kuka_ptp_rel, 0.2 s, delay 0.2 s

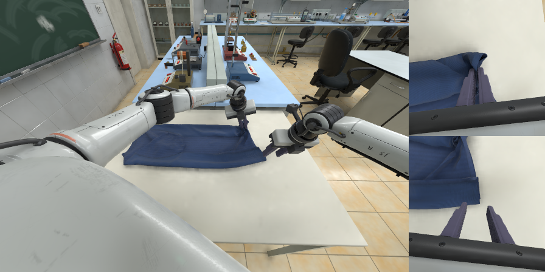R joints 85 17 -94 77 -101 67 31, 577 -14 879, 24 19 -95, 53 -85 -3, 45. L joints 76 19 -82 47 -102 59 57, 709 150 850, 37 -20 -91, 42 -84 35, 7. Torso joints 366. Base. Head 32 46. Camera 138 43 1336, 59 37 -72, 53 -85 0

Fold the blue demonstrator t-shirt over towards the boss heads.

R: PTP_REL {A1 -0.01, A2 0.71, A3 0.03, A4 0.51, A5 -0.10, A6 -0.09, A7 0.24}
L: PTP_REL {A1 0.07, A2 -0.84, A3 0.09, A4 -0.81, A5 0.18, A6 0.06, A7 -0.52}
L: GRIP(8.0)
